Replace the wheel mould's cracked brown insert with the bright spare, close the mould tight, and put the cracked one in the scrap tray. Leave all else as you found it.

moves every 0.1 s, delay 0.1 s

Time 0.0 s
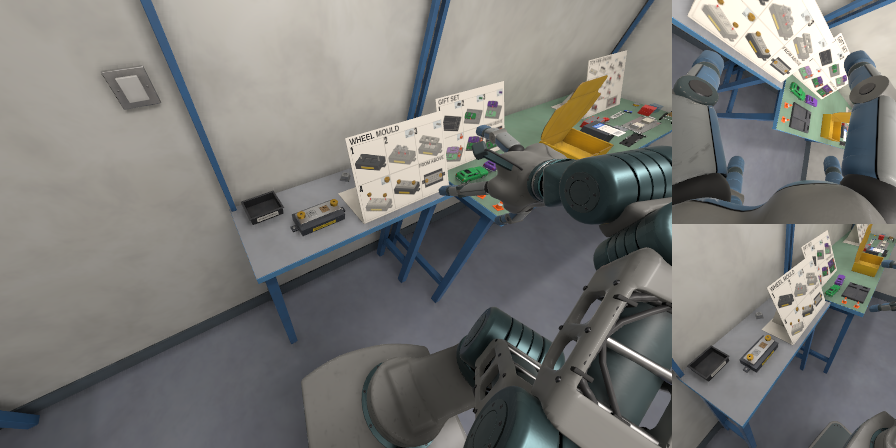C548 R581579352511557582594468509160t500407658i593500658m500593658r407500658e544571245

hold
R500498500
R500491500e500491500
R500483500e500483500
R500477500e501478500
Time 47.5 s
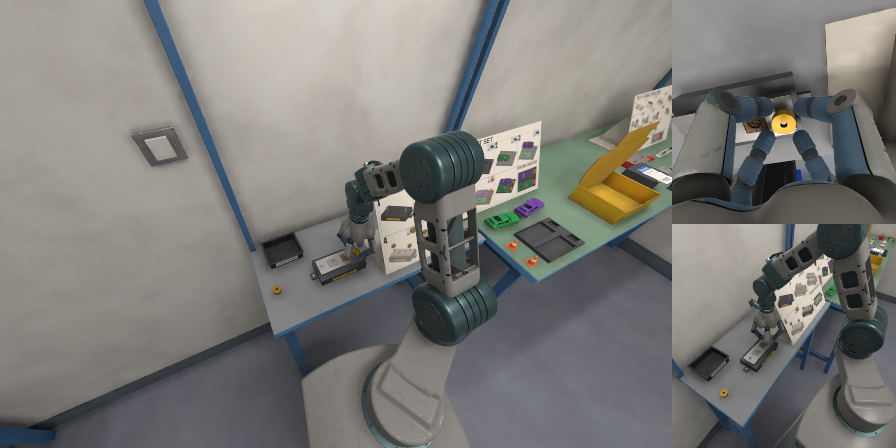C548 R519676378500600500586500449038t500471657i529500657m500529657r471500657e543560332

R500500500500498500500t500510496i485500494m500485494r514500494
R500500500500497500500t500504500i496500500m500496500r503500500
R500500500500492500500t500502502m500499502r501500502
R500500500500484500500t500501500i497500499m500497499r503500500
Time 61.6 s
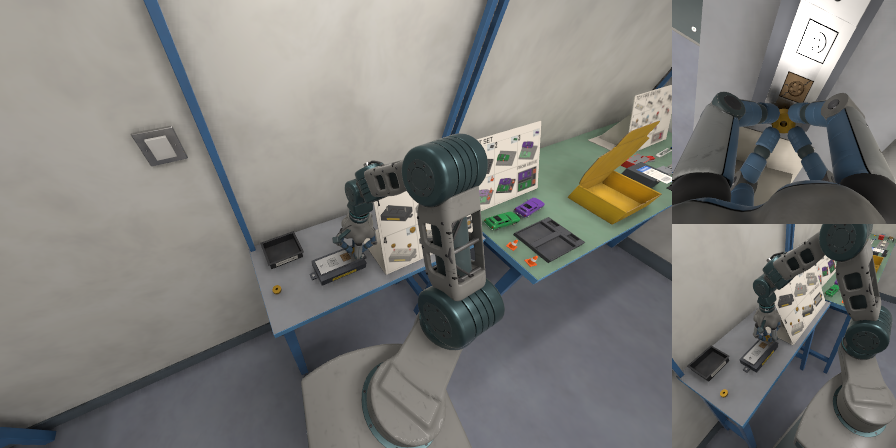C548 R519675378500600500474500597021t500480654i520500656m500520655r480500655e545561331

R499501500500438500500
R499501501500438500500
R499501501500438500500
R499501501500438500500
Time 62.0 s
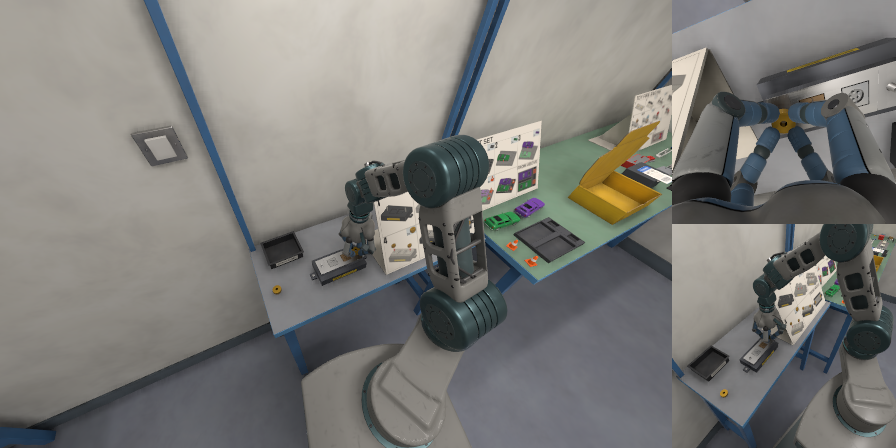C548 R519675378500600500409500541021t500480654i520500656m500520655r480500655e545562331

R499501501500438500500e503504498
R499501500501437500500
R499500500501437500500
R499501501500442500500
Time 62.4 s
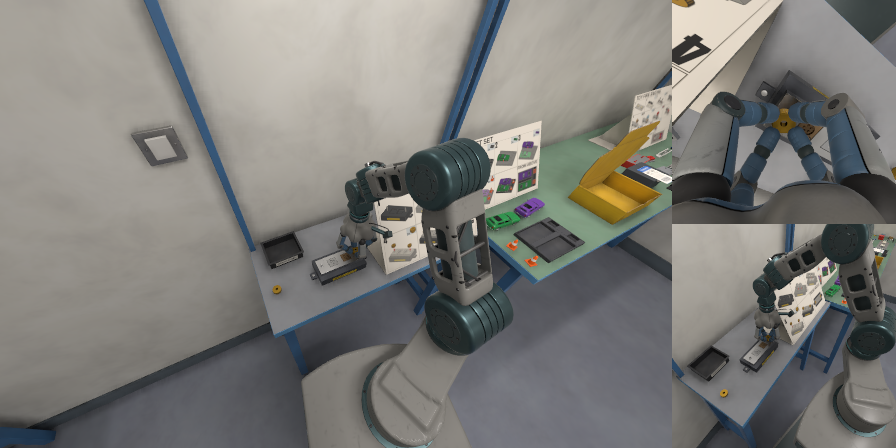C548 R519675378500600500411500454021t500480654i520500656m500520655r480500655e546563331

R499501501500463500500
hold
hold
R499501501500499500500
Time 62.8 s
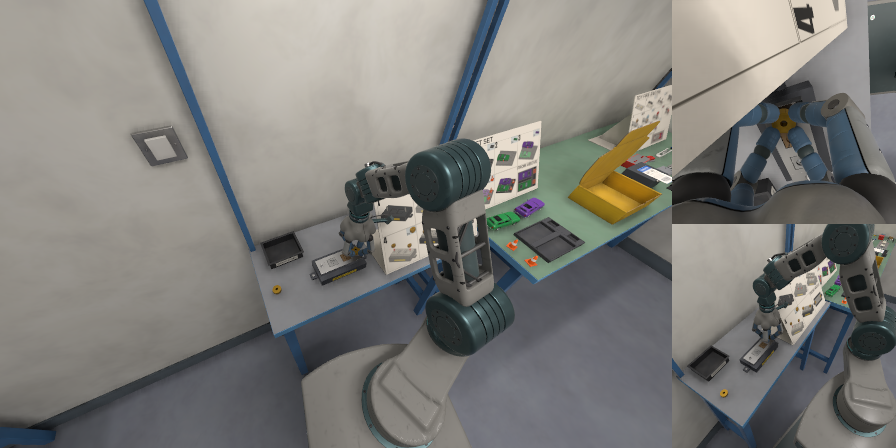C548 R519675378500600500439500421021t500480654i520500656m500520655r480500655e546563331

Ri482499490m500484492r516499492
Ri482499490r516499492
R500500500500500500500i482499490r516499492
Ri482499490r516499492
Ri482498490r516498492
Ri482498490r516498491
R500500500500500500500i482498490r516498491
Ri482498490r516498491
Ri482498491r516498492
Ri482498491r516498492
Rt500506498i487499494m500489495r512499495
Rt500502499i496500498m500497498r503500498
R499501501501502500500t500499500i501500500m500501500r499500500
R499501501501510500500
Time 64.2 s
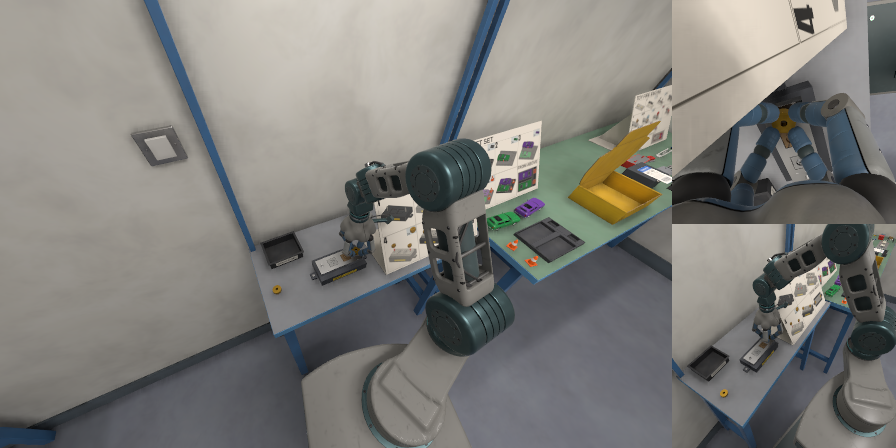C548 R519675378500600500438500421023t500479655i521500656m500521656r479500655e546563331

R499501500500521500500
R499501500500538500500
R500501500500552500500i498500499
R500500500500559500500m500498499r501500499
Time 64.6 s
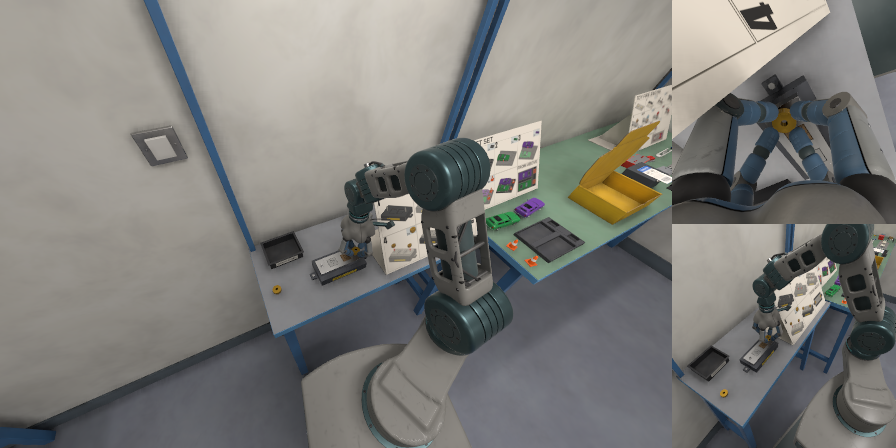C548 R519675378500600500412501453025t500478655i523500656m500522656r478500655e545562331

R500500500500560500500t500502499i497500499
R500501500500560500500
R500500500500560501500m500498499r502500499
R499500500500561501500i496500499e501501500
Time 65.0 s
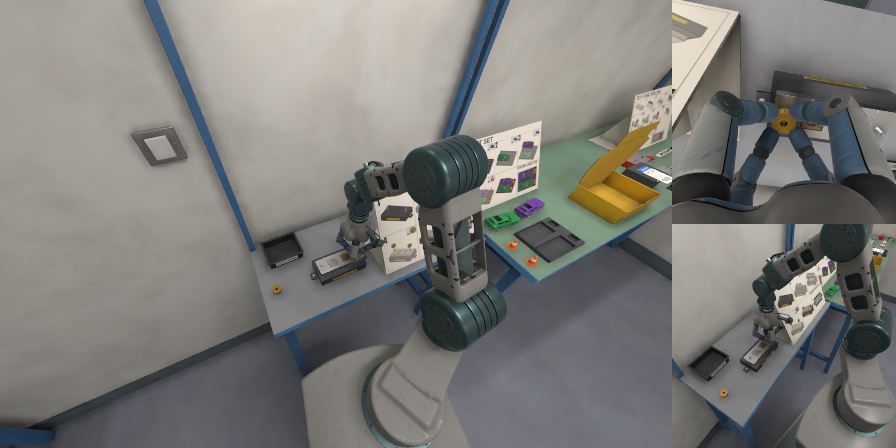C548 R519675378501600500408500538024t500478654i522500656m500522656r478500655e544561331

R499500500500561500500m500497499
R500500500500560500500i496500498
R499500500500560500500t500502499
R500500500500560501500r503500499
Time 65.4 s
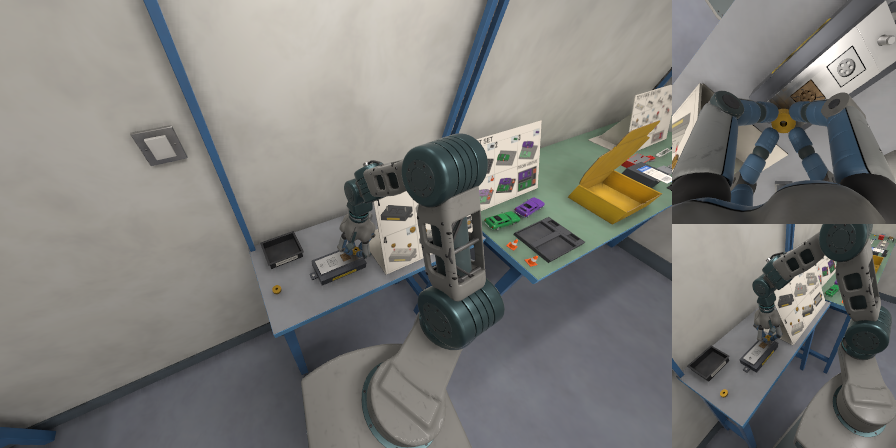C548 R519675378501600500471500596024t500478654i521500656m500521655r478500655e544561331

R500500500500560501500t500503499m500497499
R500500500500560500500r504500499
R499500500500560500500t500503500m500496499
R499500500500560500500e499500501
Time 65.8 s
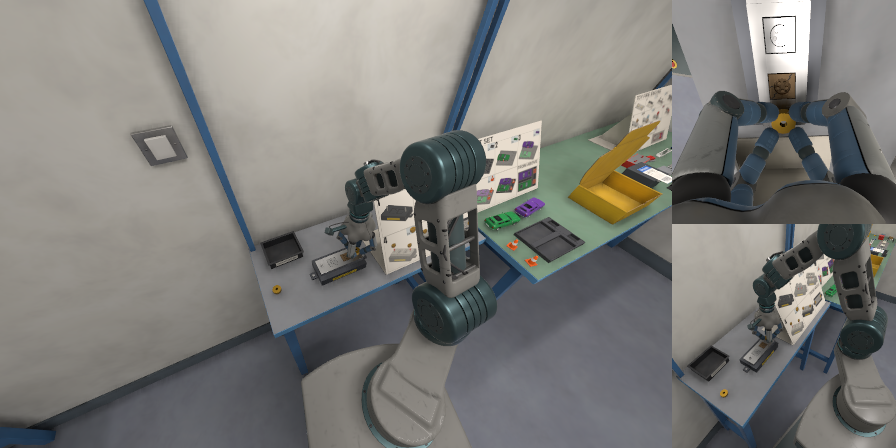C548 R519675378500600500556500583024t500479654i521500656m500522656r478500655e542560332

R499500500500560500500r505500499
R500500500500560500500
R499501500500560500500t500502499i496500499m500495498
R499501500501560500500r505500498
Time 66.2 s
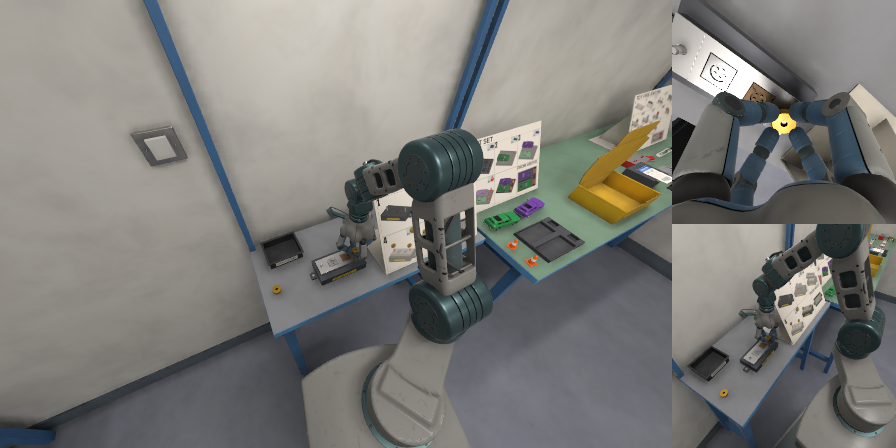C548 R519675378500600500600500509024t500479655i521500656m500522656r478500656e542559332

R499500500501555500500
R499500500500533500500i496500498m500494497
R499501501500512500500
Rt500501499
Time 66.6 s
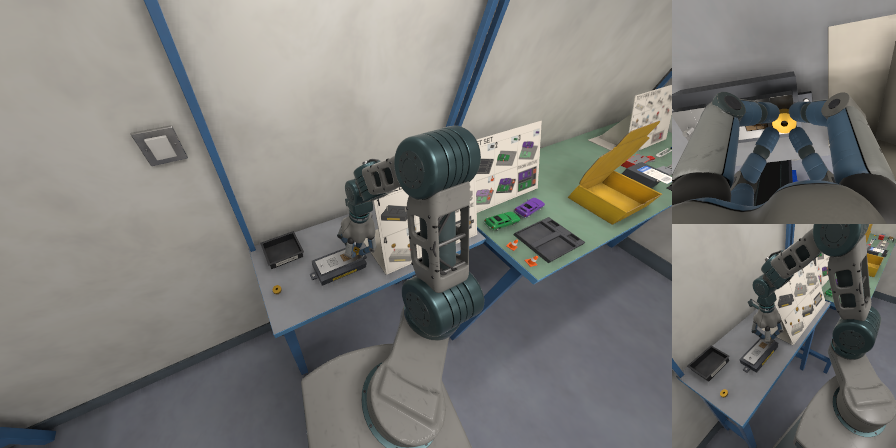C548 R519675378500600500586500449023t500479655i521500656m500522656r479500656e540558333

Rt500501498m500494497r505500497
Rt500498500i500500501m500499500r501500500
R499500500500498500500t500500501i494500498m500494498r506500498
Rt500506499i486500494m500487494r513500495
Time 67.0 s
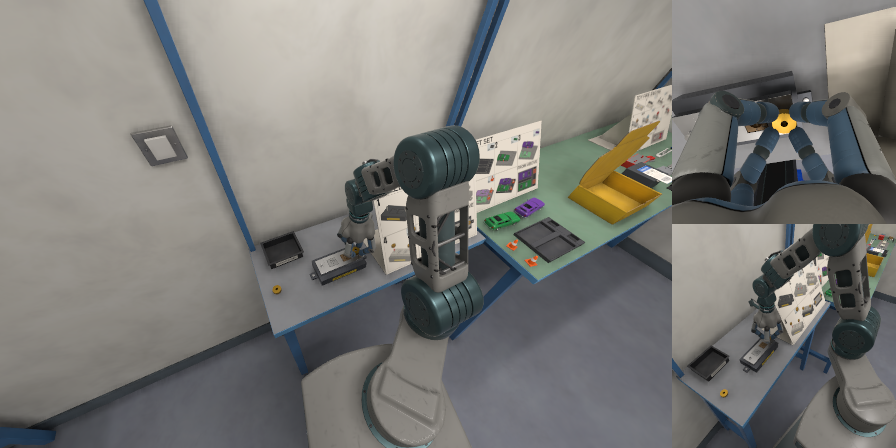C548 R519675378500600500586500449025t500478655i522500656m500522656r479500656e540558333

R500501501500494500500t500510496i480500489m500480490r519500490
R500501501500487500500
R500501501500472500500e505503500
R499501501500454500500i482500491
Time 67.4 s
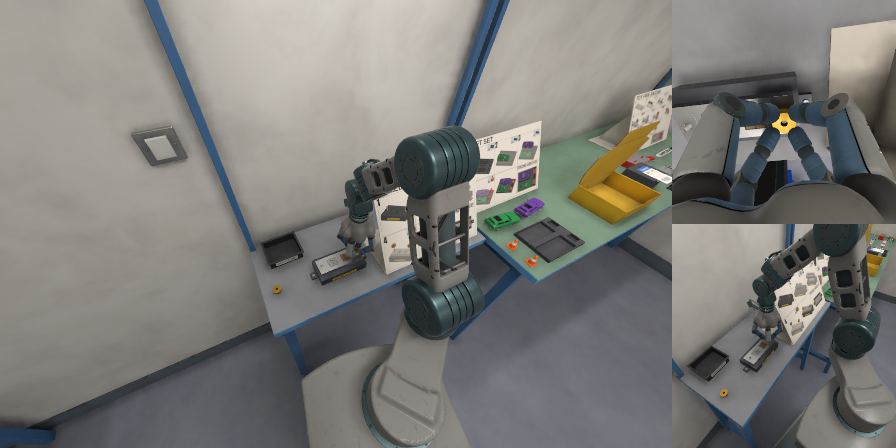C548 R519675378501600500595499467021t500480654i520500656m500520656r480500655e541559333

R499501501500442500500
R499501501500439500500
R499501501500438501500
R499501501500438501500
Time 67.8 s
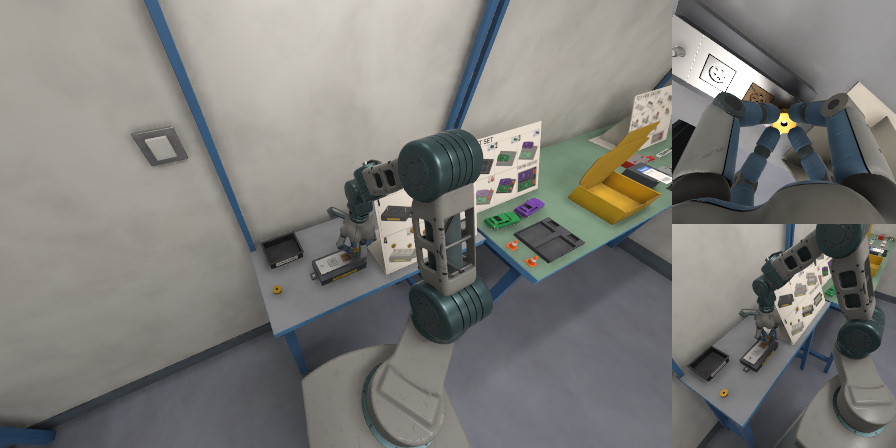C548 R519675378500600500587500549021t500480654i520500656m500520655r480500655e542560332

R499501501500438500500
R499501501500438500500
R499501501500437500500
R499501501500437500500e504505498
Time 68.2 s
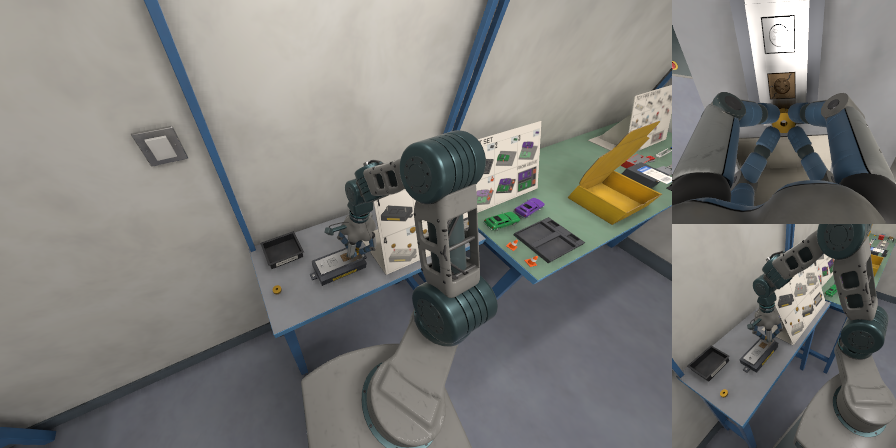C548 R519675378500600500516500599021t500480654i520500656m500520655r480500655e543560332

R499501500500438500500
R499501500500438500500
R499501500500438500500
R499501500500438500500
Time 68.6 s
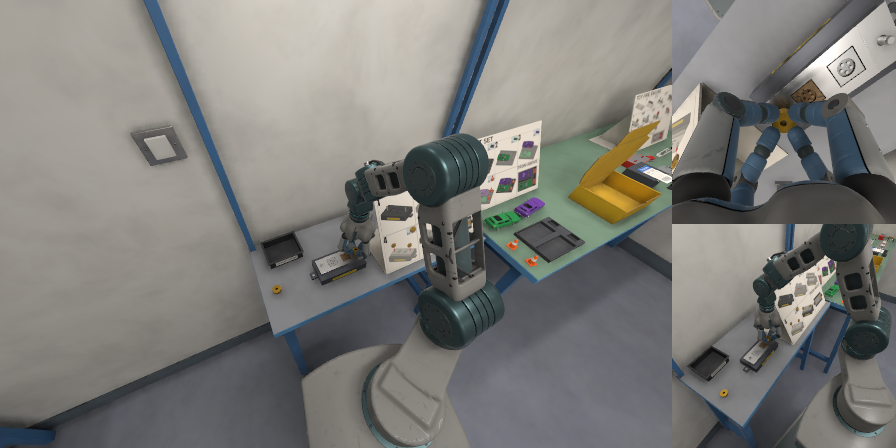C548 R519675378500600500433500574020t500480654i520500656m500520655r480500655e545561331

R499501500500438500500
R499501500500438500500
R500501500500438500500
R500501500500438500500
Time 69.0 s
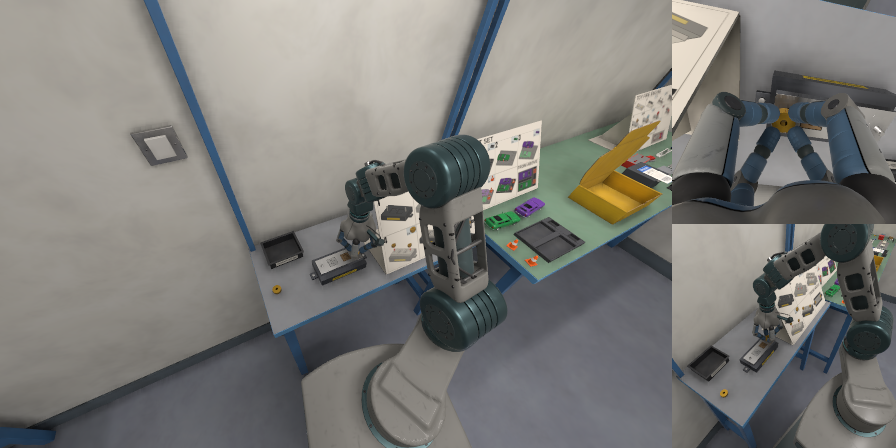C548 R519675378500600500400500494020t500480654i520500656m500519655r481500655e545561331

R500501500500438499500
R500501501500438499500
R500501501500454500500
R500501501500478500500
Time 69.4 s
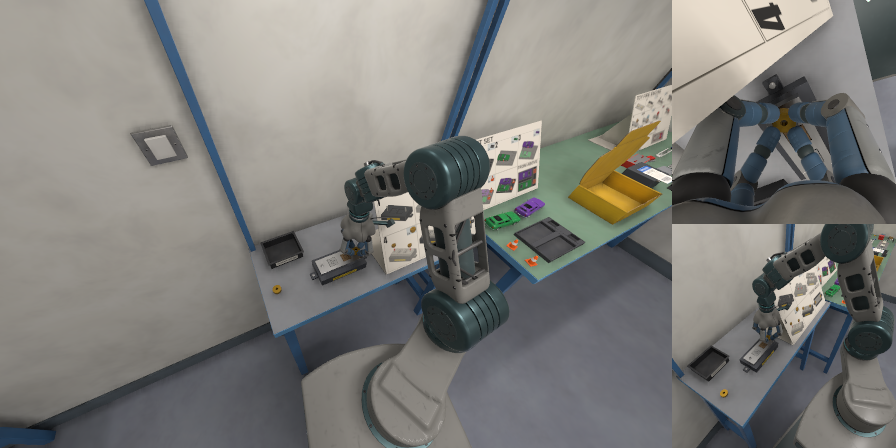C548 R519675378500600500435500424020t500480654i520500656m500520655r481500655e545562331

hold
hold
R500500500500500500500
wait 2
Ri482500490m500484491
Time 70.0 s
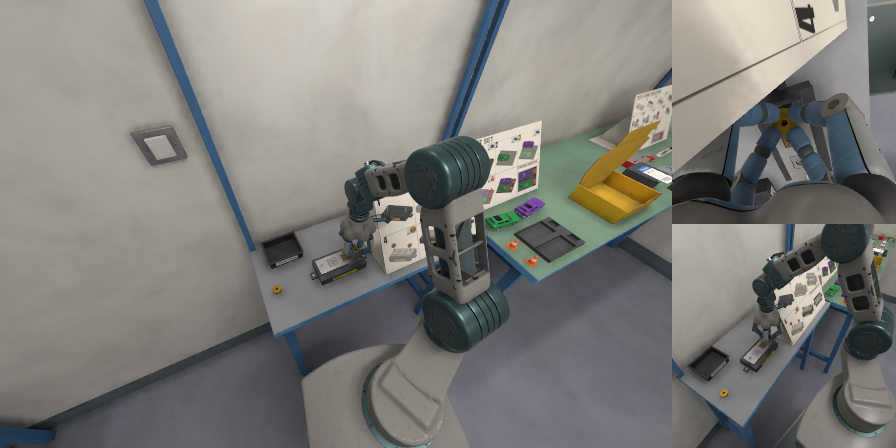C548 R519675378500600500439500421020t500480654i520500656m500519655r481500655e545562331

Rt500504499i487500494m500489495r511500495
Rt500502500i493500497m500494498r506500498
R500501501500501500500t500501500i499500500m500499500r501500500
R500502501500505500500t500499500i501500500m500501500r499500500
R500502501500513500500
R500502500500526500500t500500499
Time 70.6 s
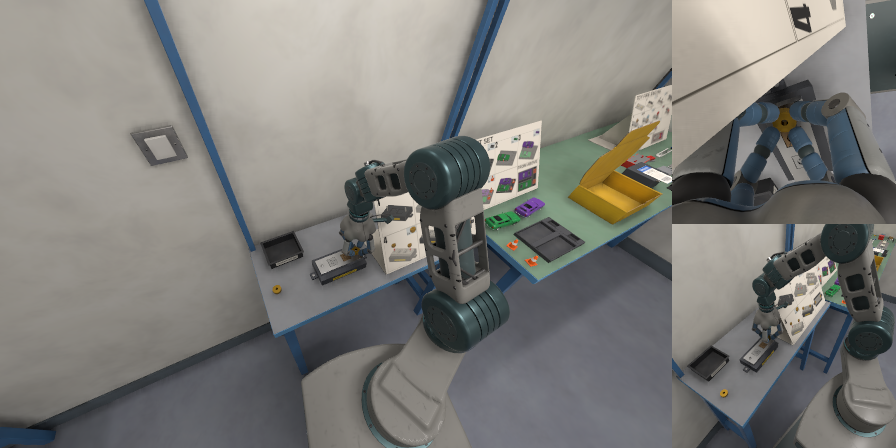C548 R519675378500600500432500426024t500479655i523500657m500522656r479500655e545562331

R500501500500543500500
R500501500500555500500
R500501500500560500500i498500499m500498499
R500501500500561500500r501500499
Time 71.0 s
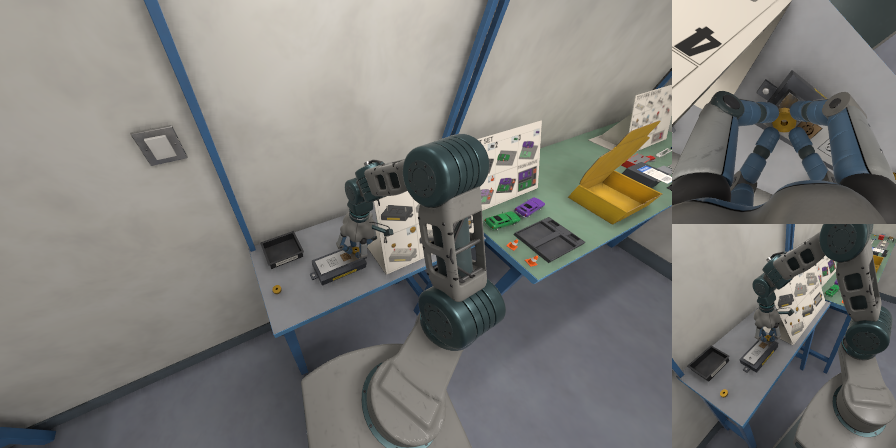C548 R519675378500600500402500479024t500479654i523500657m500522656r479500655e545561331

R500501500500561500500
R500501500500560500500i498500499m500498499
R500501500500560500500e500500500
R500501500500560500500
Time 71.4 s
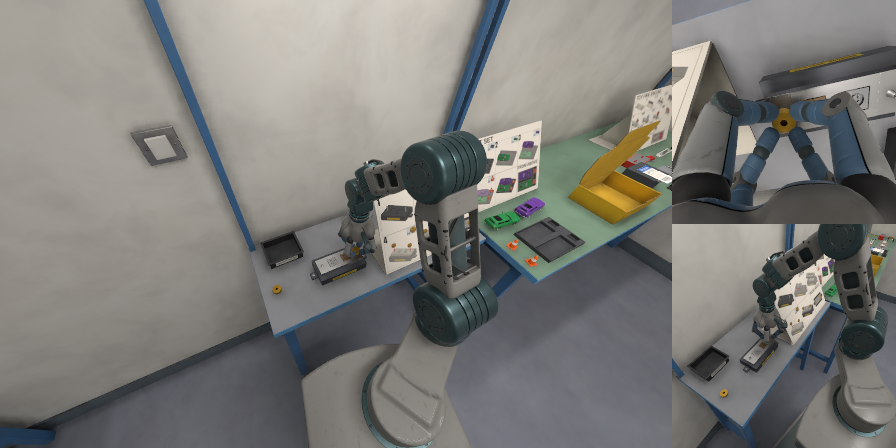C548 R519675378500600500430500571024t500478654i522500656m500521656r479500655e544560332

R500500500500560500500i498500499m500498499r502500500
R499500500500560500500
R499501500500560500500t500502500i497500499m500497499
R500501500500560501500r503500499
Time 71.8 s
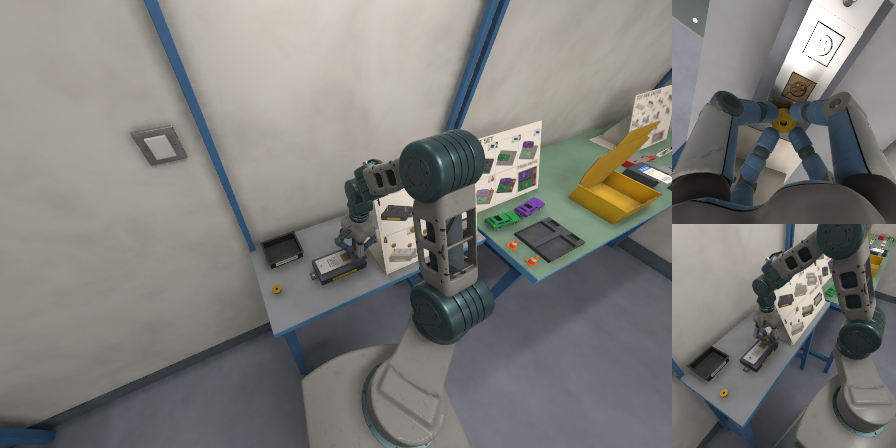C548 R519675378501600500510500599024t500479654i522500656m500521655r479500655e542559332

R499500500500560501500
R499500500500560500500
R499501501500560500500e498499501
R499501501501560500500t500501499
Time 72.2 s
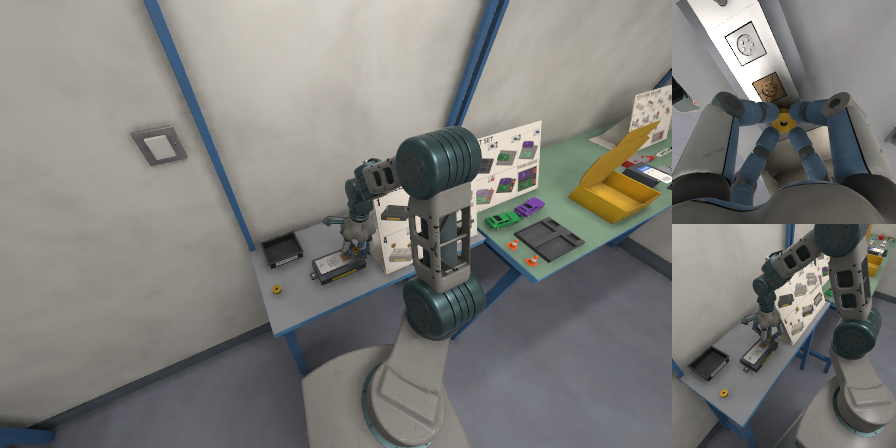C548 R519675378500600500584500555023t500479655i522500656m500521656r479500655e541558332

R500500500501560500500m500496498r504500498
R499500501500560500500
R499501501500560500500
R500500501500549500500
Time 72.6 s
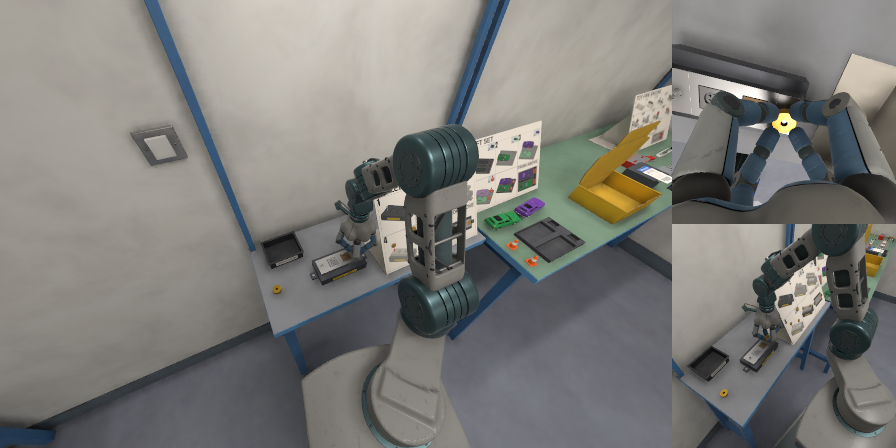C548 R519675378500600500596500470023t500479654i522500656m500521655r479500655e539558333

R499500501501526500500
R499500501501508500500m500495498r504500498
Ri497500499
hold
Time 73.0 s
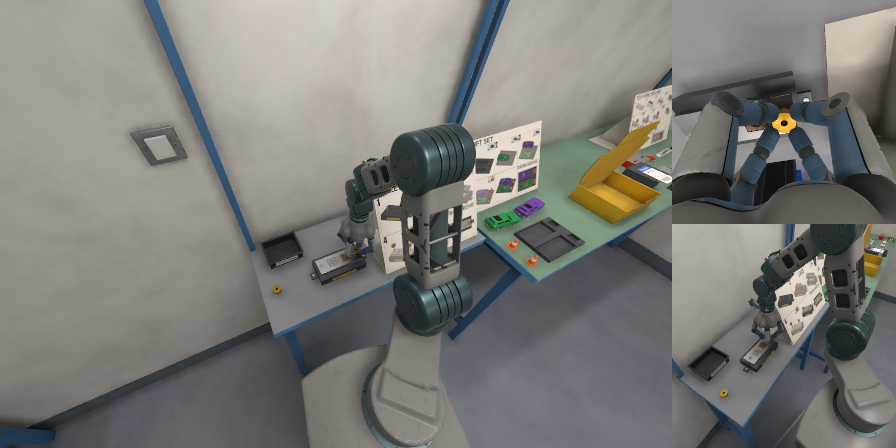C548 R519675378500600500586500448023t500479654i522500656m500521655r479500655e538557332

Rt500496502i499500500m500499500r499500501
R500500501500498500500t500500501i492500496m500493497r506500498
R500501501500497500500t500506498i484500492m500485493r514500494
R499501501500492500500t500510495i480500490m500481490r518500491
R499500501500484500500
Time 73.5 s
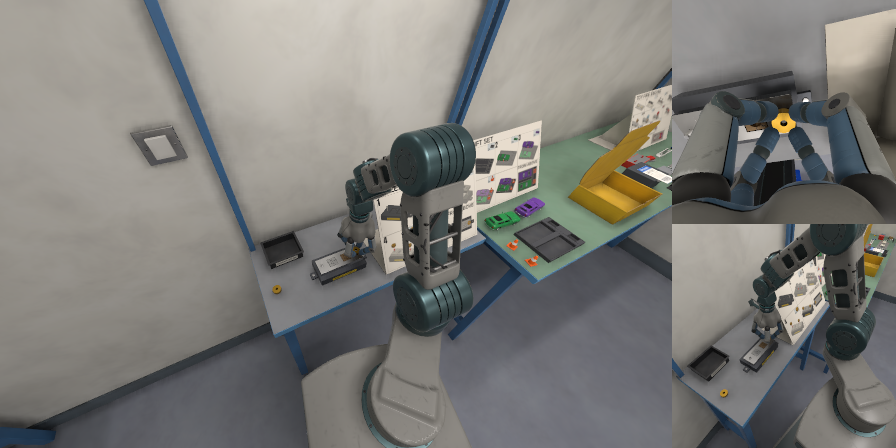C548 R519675378500600500587500451022t500479655i520500655m500520655r480500655e538557333

R499501501500467500500i482500491m500483491e506503500
R499501501500450500500t500502500i488500494m500489495r512500494
R500503500500440500500t500496502i498500499m500499500r502500499
R499503500499438500500t500496502i498500499m500498499r502500499
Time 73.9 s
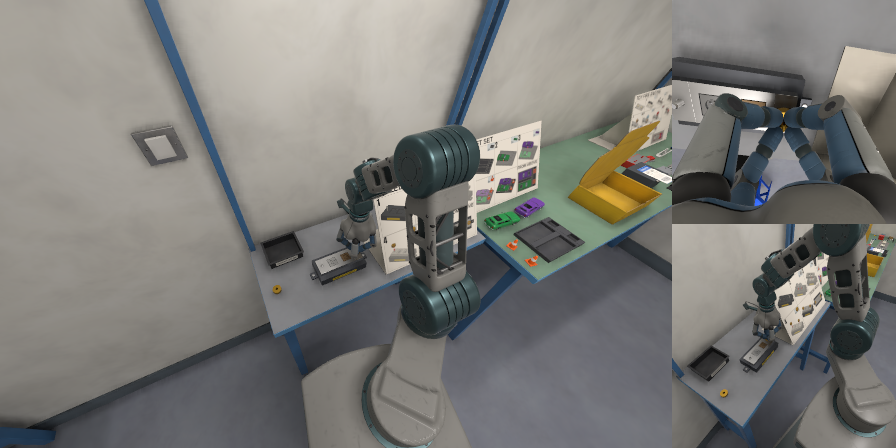C547 R519674378500600500600500503010t500485652i514500653m500514652r485500653e540558332

R499503500499438500500t500497502i496500499m500496499r504500499
R500503500499438500500t500499501i495500498m500495498r505500498
R500503500500437500500t500501500i494500497m500494497r506500497
R500504500500437500500t500502499i493500496m500493496r507500496
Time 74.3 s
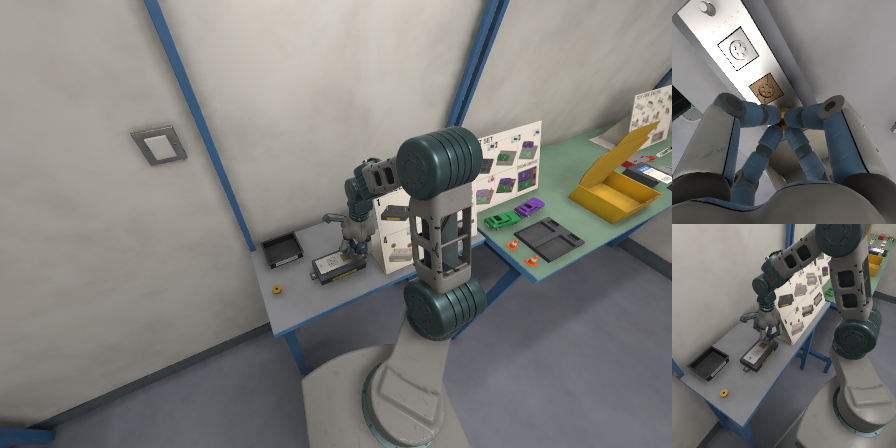C548 R519674378501600500561500579013t500482653i514500653m500514653r485500653e542559332

R500504501499438500500t500503499i492500496m500492496r508500496
R500504501499438500500t500503498i491500495m500491495r509500495
R500504501500438500500t500503498i489500494m500490494r511500494
R500504501500438500500m500489494e504505500
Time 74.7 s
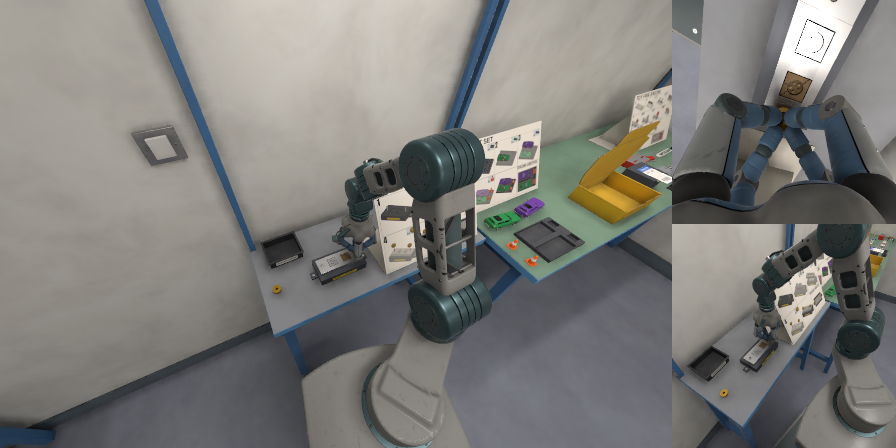C547 R519674378500600500476500597011t500484652i514500653m500514653r485500653e543559332

R500504501500438500500e504506501
R500503501500438500500e502504501
R500503501500438499500
R500504501500438499500
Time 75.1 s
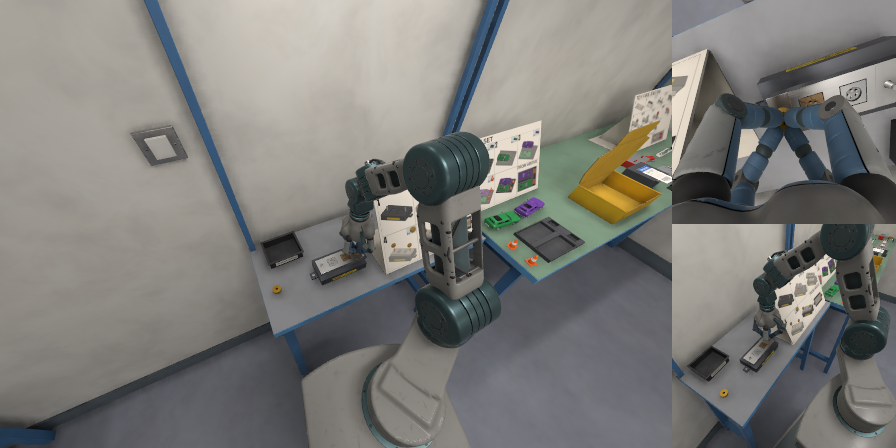C548 R519674378500600500409500542010t500485652i514500653m500514653r485500653e544560331

R500504501500438500500
R500503501500438500500
R499503501500438500500
R499504501500441500500
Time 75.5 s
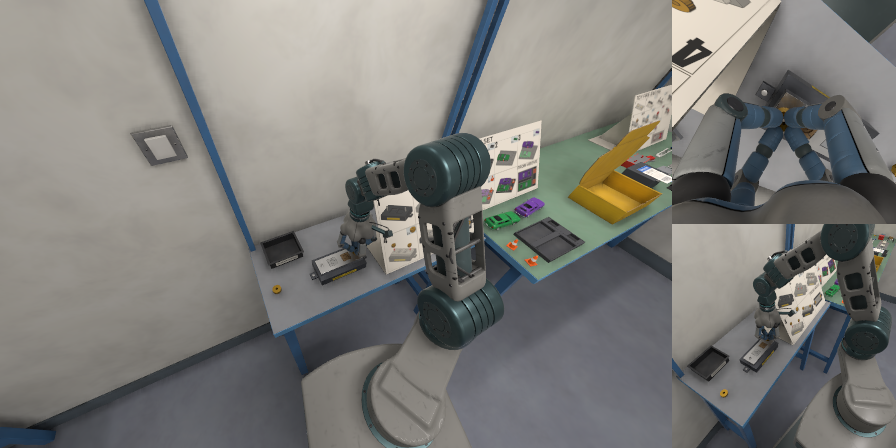C548 R519674378500600500410500456010t500485652i514500653m500514653r485500653e545561331

R499504501501460500500
R499504501501483500500
hold
hold
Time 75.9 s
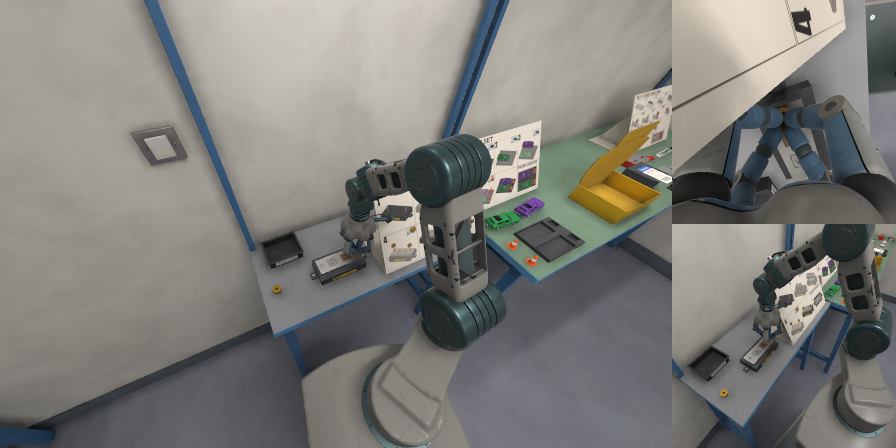C547 R519674378500600500439500421010t500485652i514500653m500514653r485500653e545561331

R500500501500500500500
hold
hold
hold
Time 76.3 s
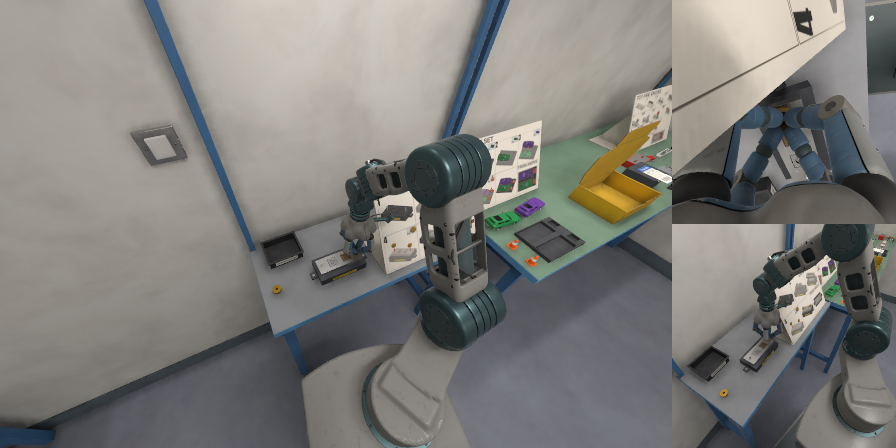C548 R519674378500600500439500421010t500485652i514500653m500514653r485500653e545561331

R500500500500500500500
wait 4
R499502501t500500501i491500495m500491495r509500495
R499503501500502500500t500496503i499500500m500499500r501500500
R499504501500509500500t500490505i509500504m500509504r492500504
R499504501500519500500t500488506i513500505m500512505r488500505
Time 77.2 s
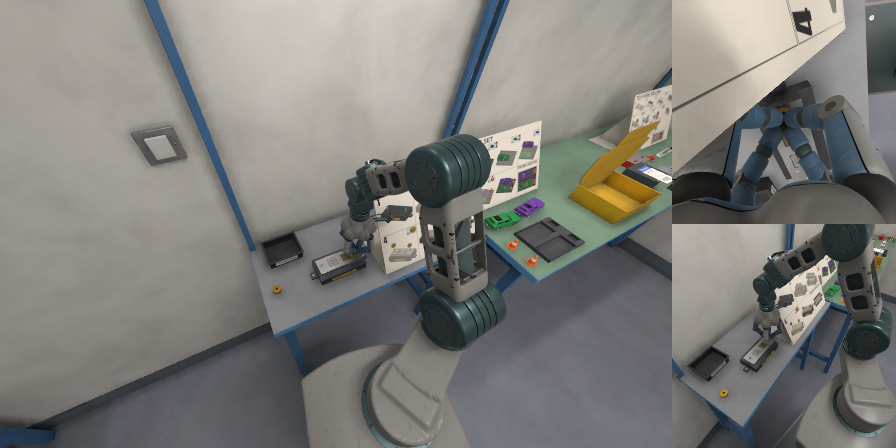C547 R519674378500600500437500423010t500485652i514500653m500514653r485500653e545561331

R499504501500537500500t500487506i515500505m500515505r486500505
R500504500500552500500t500494502i516500505m500516505r489500503
R500504499500559500500t500499500i517500506m500509503r496500501
R500504498500560500500i518500506m500501500r501500500
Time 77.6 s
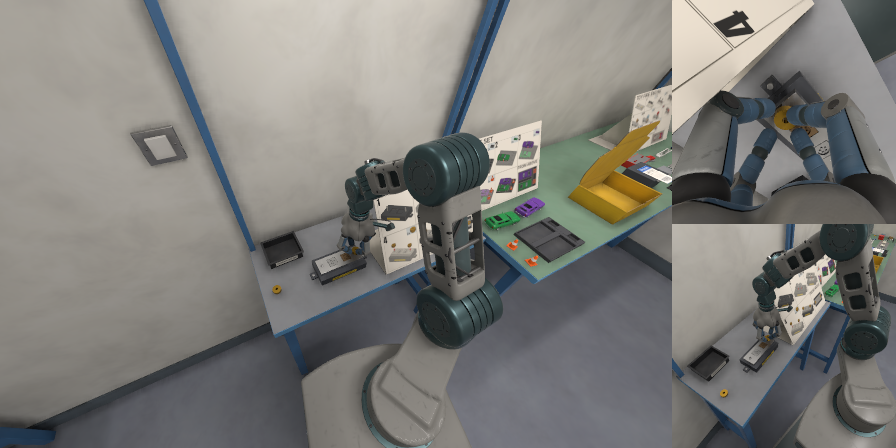C548 R519674378500600500404500471037t500472658i518500653m500528658r472500658e544560331

R500504498500561500500i518500507m500498500r502500500
R500501500500561500500i502500501m500497499
R500500500500560500500i494500499
R500500500500560500500i492500498e500500500
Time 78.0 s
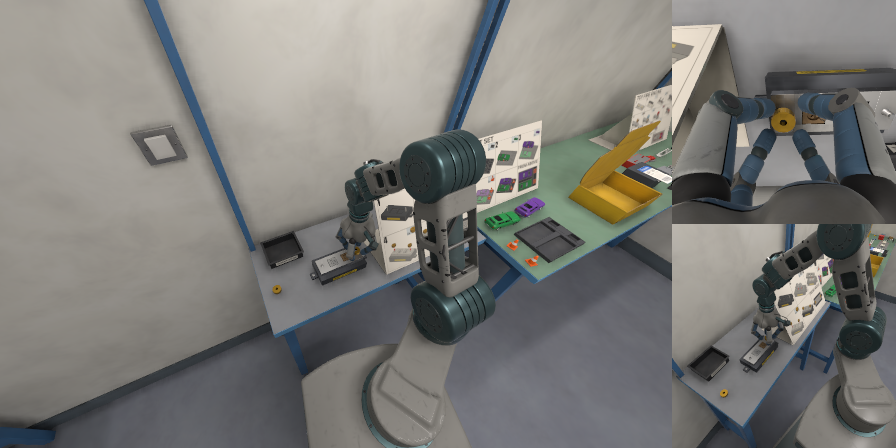C548 R519675378500600500417500556036t500473658i534500660m500528658r473500658e542559332

R500500500500560500500
R501499500500560500500i497500499
R500500500500560501500
R500500500500560501500
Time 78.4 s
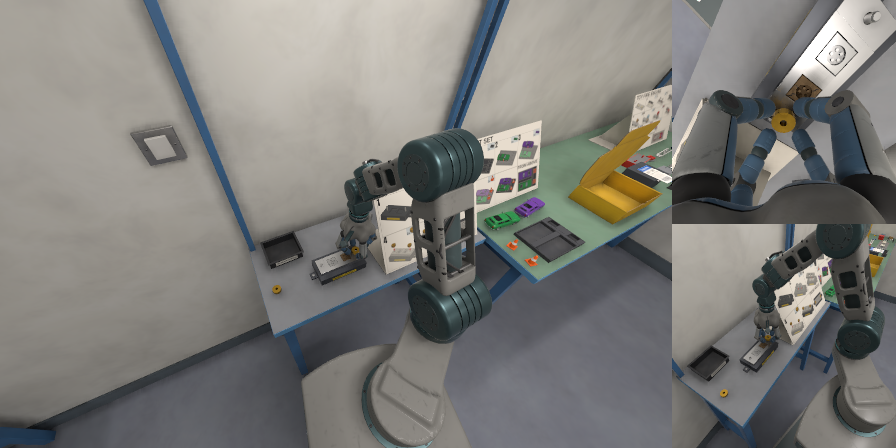C548 R519675378501600500491500600035t500473658i527500658m500527657r473500658e542559332

R500500500500560500500
R500500500500560500500
R500500500500560500500
R500500500500560500500
